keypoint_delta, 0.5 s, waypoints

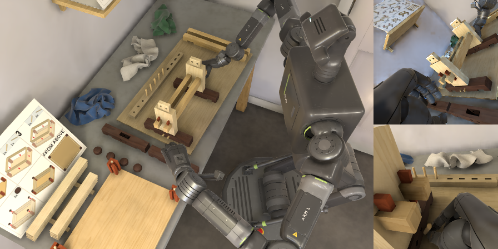R 15 1194 1033, -39 71 -59, -83 0 55, 0, tips 15 40 124, 17 50 125, 6 43 70, -10 40 62, -21 40 56. L -68 1032 547, -24 90 37, 19 42 -89, 26, tips 15 -27 125, 21 -68 126, 4 -67 125, -12 -68 121, -27 -70 109. Base. Camera 1223, -3 83 55, 100 3 0

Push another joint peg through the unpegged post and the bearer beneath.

R495500491502501500502501500t501510497i502490496m500500494r500501494l500501496 L500500500501502496500498504t500500500m500499500r500501500l499500500 B500500500
